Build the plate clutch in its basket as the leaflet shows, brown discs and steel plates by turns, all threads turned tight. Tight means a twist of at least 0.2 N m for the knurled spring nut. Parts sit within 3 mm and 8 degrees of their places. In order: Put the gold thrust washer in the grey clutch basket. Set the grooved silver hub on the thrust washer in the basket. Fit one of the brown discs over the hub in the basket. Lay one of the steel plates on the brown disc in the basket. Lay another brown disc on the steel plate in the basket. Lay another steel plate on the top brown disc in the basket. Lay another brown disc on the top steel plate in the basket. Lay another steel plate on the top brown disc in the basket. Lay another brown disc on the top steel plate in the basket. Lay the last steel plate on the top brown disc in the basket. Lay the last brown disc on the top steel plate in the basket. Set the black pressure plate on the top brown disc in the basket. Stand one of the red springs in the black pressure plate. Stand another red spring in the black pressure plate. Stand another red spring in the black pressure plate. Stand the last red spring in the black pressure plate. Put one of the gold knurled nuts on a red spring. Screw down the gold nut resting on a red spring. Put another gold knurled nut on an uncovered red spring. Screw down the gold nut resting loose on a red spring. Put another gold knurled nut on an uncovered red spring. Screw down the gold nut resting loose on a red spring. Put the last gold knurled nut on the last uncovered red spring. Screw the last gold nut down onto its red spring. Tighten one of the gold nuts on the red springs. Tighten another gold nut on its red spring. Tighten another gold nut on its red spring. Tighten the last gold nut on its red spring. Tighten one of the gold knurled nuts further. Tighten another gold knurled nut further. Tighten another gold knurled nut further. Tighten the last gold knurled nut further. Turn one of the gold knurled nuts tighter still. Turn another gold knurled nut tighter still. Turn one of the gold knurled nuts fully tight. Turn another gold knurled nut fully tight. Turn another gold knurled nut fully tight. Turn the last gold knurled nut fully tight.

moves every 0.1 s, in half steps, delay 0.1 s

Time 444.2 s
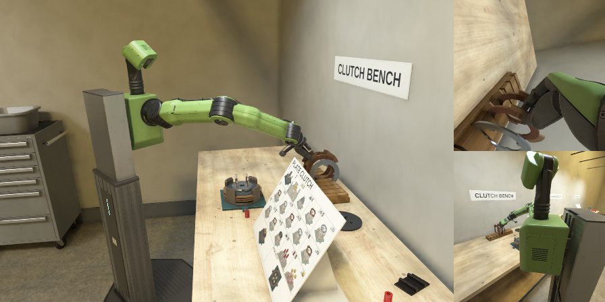C519 R585628588568573511486499599001t515537625i524553626m506553626r490541566e495562544

Rt503523491i498491496m499491495
Rt502521491i498491496m499491495r500500497
Ri497489496m499490495r500500497
hold
Rr500501497
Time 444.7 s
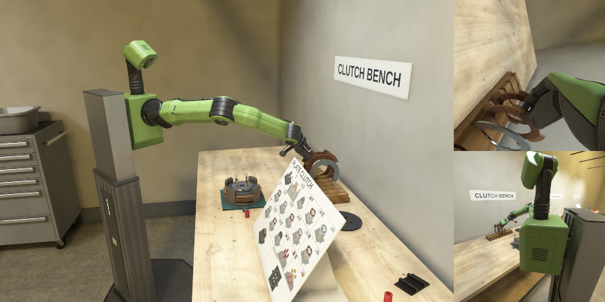C519 R586628588568573511486499599000t515540624i523553625m505553625r490541561e495562544

hold
hold
R504486499499500504500r500501497
R506474500497502509500
R509464501497502511500
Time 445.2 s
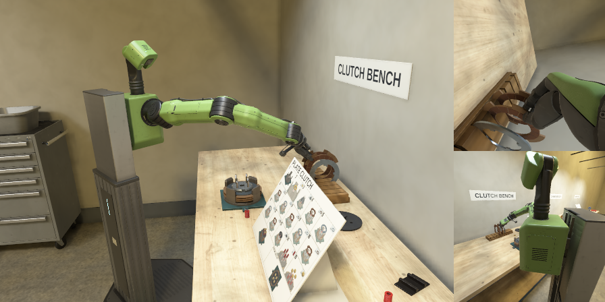C519 R586627587567574511486498599000t515540624i522553625m504553625r490542558e495561544

R509460501497502511500
R509450501497500511500
R509440501497500511500
R511430503499500509500
